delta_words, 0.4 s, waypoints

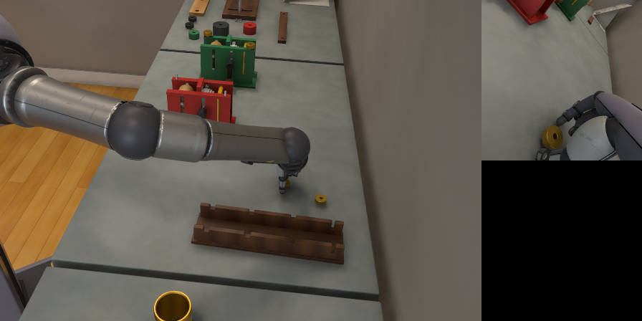R 126 700 775, 0 100 0, 25 0 97, 23, tips 13 15 105, 12 64 106, 5 36 62, -8 34 55. Base. Camera 1515, 2 64 77, 100 -4 0

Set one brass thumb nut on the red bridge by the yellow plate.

R right 0 close 9t500505500i500494500m500500499r500500500 B500500500
